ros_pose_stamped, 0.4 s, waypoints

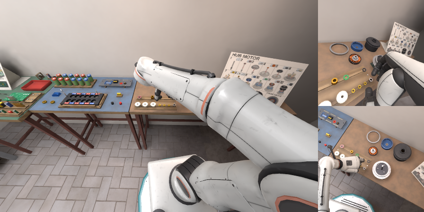R 482 38 962, 16 6 -98, 43 -90 1, 25, tips 23 33 155, 24 98 157, 9 62 105, -14 57 94, -31 56 85. Base. Head -9 49. Camera 17 145 1415, 65 -10 -75, -15 -99 0
pose: {position: {x: 0.4821, y: 0.0379, z: 0.9622}, orientation: {x: -0.971, y: -0.221, z: -0.087, w: 0.013}}
gripper: {position: 0.0251}
thumb: {thumb_x: 0.0232, thumb_y: 0.0333, thumb_z: 0.1547}
index: {index_x: 0.0240, index_y: 0.0975, index_z: 0.1565}
middle: {middle_x: 0.0091, middle_y: 0.0619, middle_z: 0.1054}
ring: {ring_x: -0.0140, ring_y: 0.0567, ring_z: 0.0936}
little: {little_x: -0.0305, little_y: 0.0556, little_z: 0.0846}
base: {forward: 0.0000, left: 0.0000, turn_left: 0.000}
head: {pan: -0.151, tilt: 0.851}

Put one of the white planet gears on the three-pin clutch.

pose: {position: {x: 0.5166, y: 0.1095, z: 0.8740}, orientation: {x: -0.973, y: -0.218, z: -0.081, w: 0.018}}
gripper: {position: 0.0224}
thumb: {thumb_x: 0.0236, thumb_y: 0.0356, thumb_z: 0.1549}
index: {index_x: 0.0235, index_y: 0.0973, index_z: 0.1563}
middle: {middle_x: 0.0081, middle_y: 0.0619, middle_z: 0.1054}
ring: {ring_x: -0.0139, ring_y: 0.0573, ring_z: 0.0941}
little: {little_x: -0.0298, little_y: 0.0556, little_z: 0.0840}
base: {forward: 0.0002, left: 0.0000, turn_left: 0.000}
